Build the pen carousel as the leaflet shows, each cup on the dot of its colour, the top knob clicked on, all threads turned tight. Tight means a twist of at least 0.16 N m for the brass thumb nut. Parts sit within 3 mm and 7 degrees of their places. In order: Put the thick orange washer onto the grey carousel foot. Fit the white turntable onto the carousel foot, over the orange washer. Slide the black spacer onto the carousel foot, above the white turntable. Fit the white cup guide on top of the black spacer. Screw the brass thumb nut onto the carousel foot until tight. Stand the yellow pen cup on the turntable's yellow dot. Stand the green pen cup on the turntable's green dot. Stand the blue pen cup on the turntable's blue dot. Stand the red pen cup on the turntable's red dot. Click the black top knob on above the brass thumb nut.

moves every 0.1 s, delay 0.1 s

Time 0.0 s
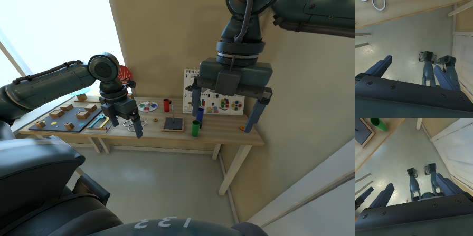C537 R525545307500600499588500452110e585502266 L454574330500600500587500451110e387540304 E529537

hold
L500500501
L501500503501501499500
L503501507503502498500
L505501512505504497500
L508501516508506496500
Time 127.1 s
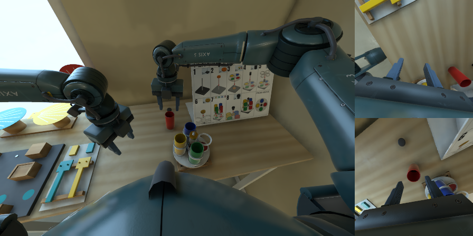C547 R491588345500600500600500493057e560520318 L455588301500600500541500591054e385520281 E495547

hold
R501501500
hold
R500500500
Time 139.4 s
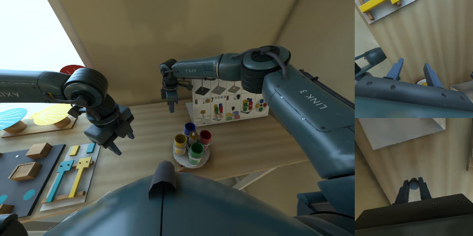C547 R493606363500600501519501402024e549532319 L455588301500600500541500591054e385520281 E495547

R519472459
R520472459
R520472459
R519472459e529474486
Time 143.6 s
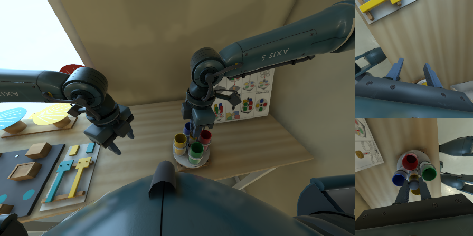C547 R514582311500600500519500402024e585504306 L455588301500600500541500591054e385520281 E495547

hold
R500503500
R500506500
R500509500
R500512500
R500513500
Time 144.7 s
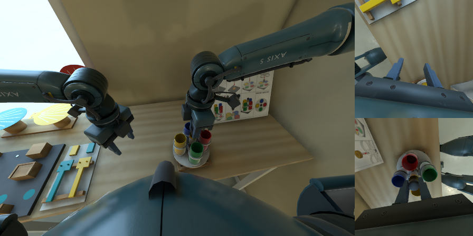C547 R514584311500600501519501402024e585505307 L455588301500600500541500591054e384520281 E495547

R500498500
R500495500
hold
hold
hold
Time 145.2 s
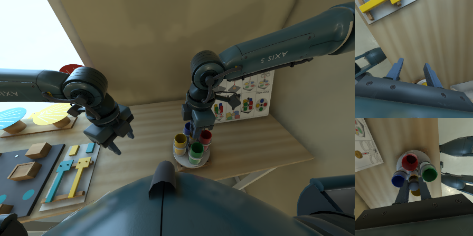C547 R514583311500600500519500402024e585505306 L455588301500600500541500591054e385520281 E495547

hold
R500496500
R500497500
R500498500
hold
hold
R500500500
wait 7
R500499500500500500518
R500498500
hold
hold
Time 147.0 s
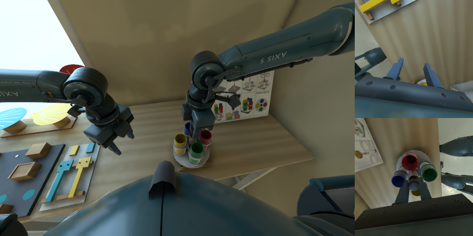C547 R514583311500600500519500402024e586505306 L455588301500600500541500591054e385520281 E495547

hold
R500499500499500500500
R500500500
hold
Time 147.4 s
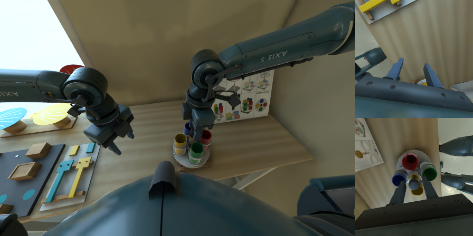C547 R514583311500600500519500402042e586505306 L455588301500600500541500591054e385520281 E495547

hold
R500489500
R503479501500499500500
R515480508500495500500
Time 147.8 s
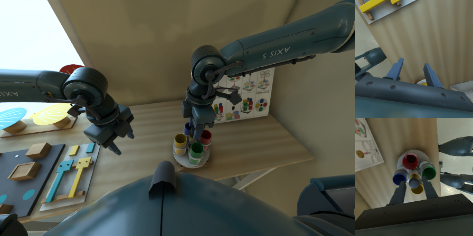C547 R514580311500600500519500402042e586505306 L455588301500600500541500591054e385520281 E495547

R528489517500490500500
R539500523500487500500
R544509526500485499500e534517485
R546513528500484499500e532518484
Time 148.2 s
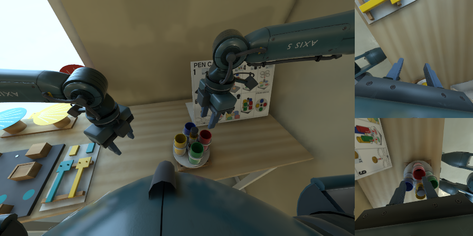C547 R527577319499600500534500406042e597507301 L455588301500600500541500591054e384520281 E495547

R547513528501484499500e529518483
R547513528501484500500e526518483
R546513527500484500500e522517484
R545512526500484499500e517515487
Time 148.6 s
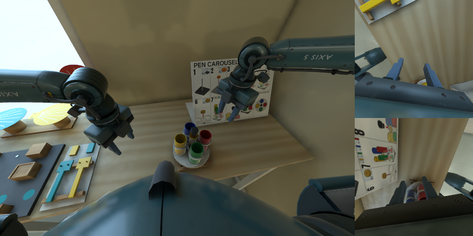C547 R548583331499600500556500417042e610516293 L455588301500600500541500591054e384520281 E495547

R542511525501485499500e513512489
R531509519501489499500
R520506512500493499500
R510502506500496500500
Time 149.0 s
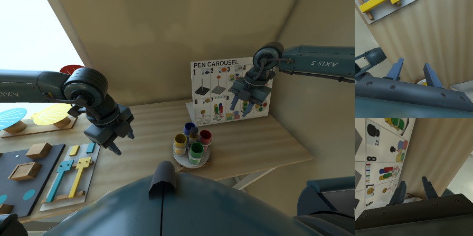C547 R563587340500600500570500429042e616521289 L455588301500600500541500591054e384520281 E495547

hold
hold
hold
hold
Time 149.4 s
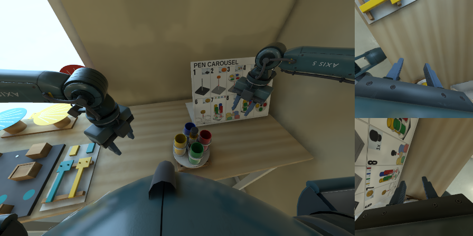C547 R565587341499600500572500430042e617522288 L455588301500600500541500591054e385520281 E495547

hold
hold
hold
hold
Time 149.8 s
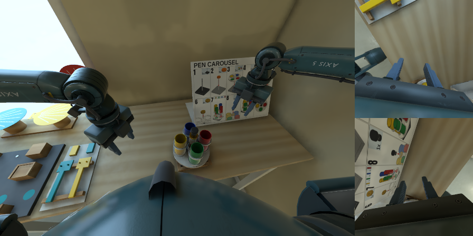C547 R565587341500600500572500430042e617522288 L455588301500600500541500591054e385520281 E495547

hold
hold
hold
hold
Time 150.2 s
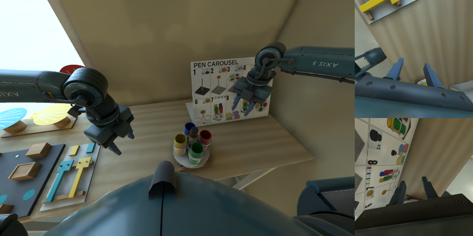C547 R565587341500600500572500430042e617522288 L455588301500600500541500591054e385520281 E495547

done
